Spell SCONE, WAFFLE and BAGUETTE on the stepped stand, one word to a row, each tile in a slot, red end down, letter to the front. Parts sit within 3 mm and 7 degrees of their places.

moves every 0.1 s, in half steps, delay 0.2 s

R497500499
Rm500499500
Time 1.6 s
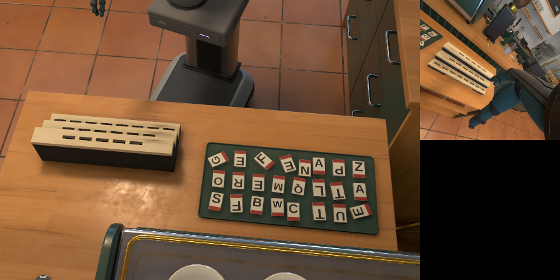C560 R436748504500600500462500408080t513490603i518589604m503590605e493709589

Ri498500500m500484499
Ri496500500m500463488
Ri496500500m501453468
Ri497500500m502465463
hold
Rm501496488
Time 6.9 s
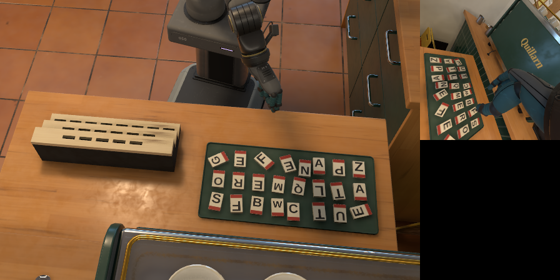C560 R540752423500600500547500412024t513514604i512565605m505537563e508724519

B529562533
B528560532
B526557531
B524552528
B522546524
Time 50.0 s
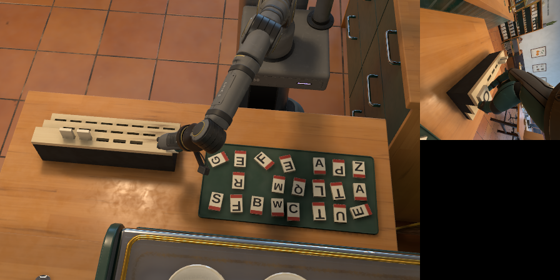C560 R477791416505591541401501510018t512519605i513560605m505538553e538742466

R391470541432496512500t501512497i501487497
R407480538426494514500t501514497i501486497
R419488534422494514500t501518495i502482495
R429496532420494514500t502521494i503480494
R437502528420496514500i503479494
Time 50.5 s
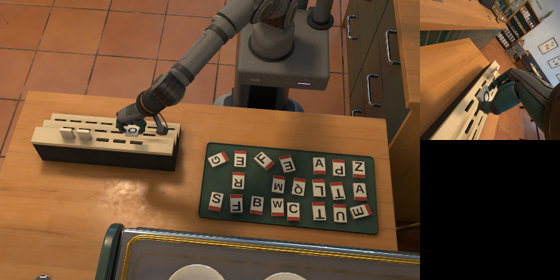C560 R451785423497600498400497507018t512519604i513560605m505538553e531728481

R443506525418496514500i503480494
R449512523420496512500
R451518523420496514500t502519495i502481494
R455524523420496514500
R462530519426496514500e423530544
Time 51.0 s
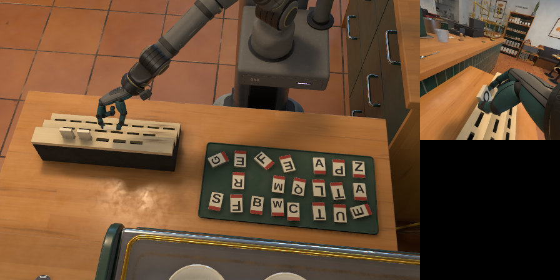C560 R439785427489584447401492507017t512519604i513560605m505538553e529719495

R470534513436496510500t502518495i503482495e429538526
R482536506454496507500
R490534504t501515496i502486496
R496526502488498502500t500509498i500491498
Rt501508498i500492498
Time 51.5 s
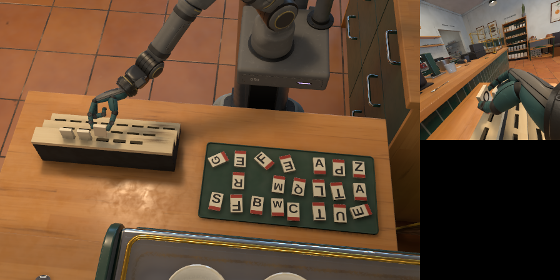C560 R430791430485545412401488510017t513519604i514560605m505538553e514725503

Rt501509498i501491498
Rt501511498i501490498
Rt501512498i501489498
Ri501488497
hold
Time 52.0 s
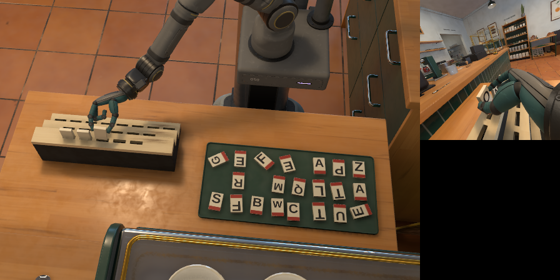C560 R430793430486542410401487510018t512518604i513560605m505538553e511728503

hold
R500500498502502500500i502489498
R500502498502502502500
R502504498502504502500
R502506500
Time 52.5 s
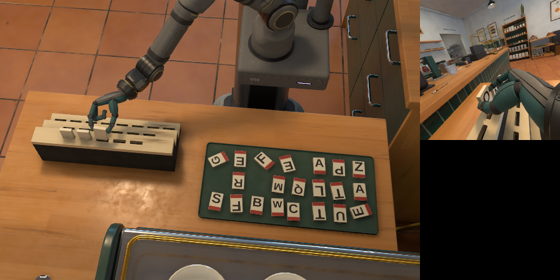C560 R430794430485542411401487510018t512518604i512560605m505538553e511728503

R502506500t500511498i501489498
R502508500
R502508498t501510498
R504508498i501490498
R504508500
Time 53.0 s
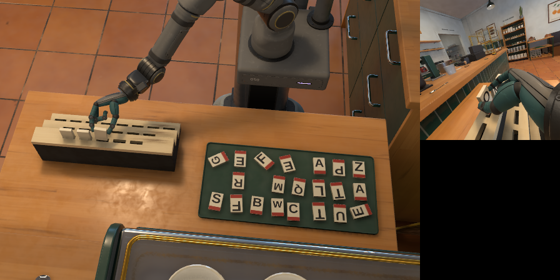C560 R430795430484543411402486512018t512518604i513560605m505538553e512728501

R502508500500500498500t501509498i501491498
R498510500500500492500
R494510498498500486500
R494510500498500484500
R494508500498500486500t501510498i502490498
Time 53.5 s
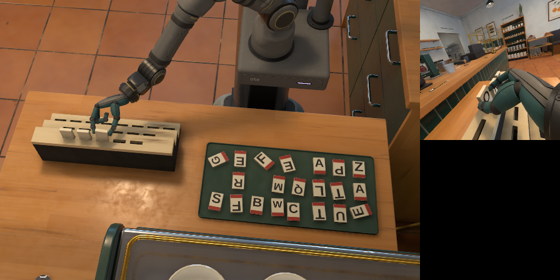C560 R431797430484543411401488512018t512518604i512560605m505538553e511729501

R496508500500500490500
R496506500500500492500
Rt501511498i501489498
R498502500
hold
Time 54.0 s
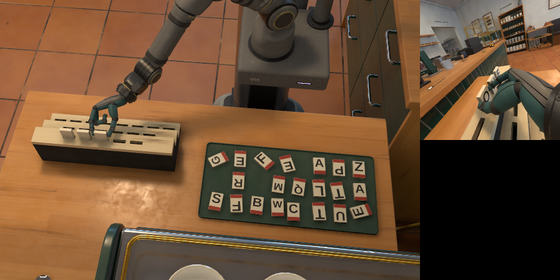C560 R429799430489543410401498512018t512518604i513560605m505538553e509730503

hold
Rt501510498
hold
Rt500506499i500494499
Rt500501500i500499500
Rt500499500i500501500
Rt500499500i500502500
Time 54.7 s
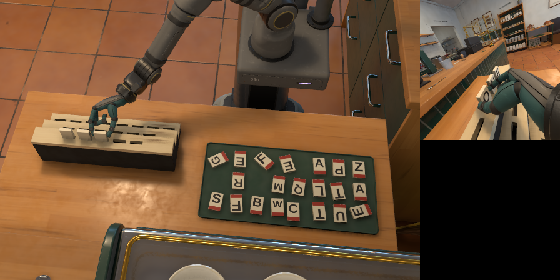C560 R429799430489543410401499512018t512518604i513560606m505538553e509730503

Rt500498500i500502500
Rt500497500i500502500
Rt500497500i500503500
hold
hold
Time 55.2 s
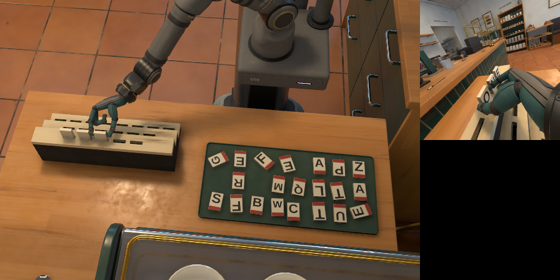C560 R429799430489543410401498512022t512516605i513563606m505538553e509730503

hold
hold
hold
R502498502
R504496510
R508486516504500500500
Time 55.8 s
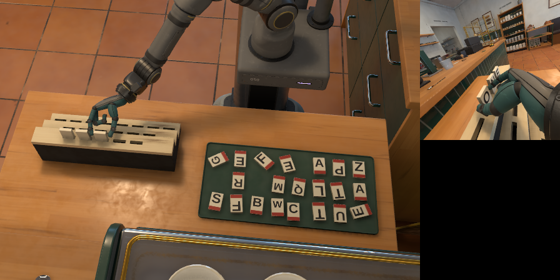C560 R429799430489543410401498512025t512514605i513565606m505538553e509730503

R516470518512500498500
R528452505524500497500m500499502
R546440487536500495500m500499506
R559440466546500495500t501500500m500498506
R571446454552498493500m500499506
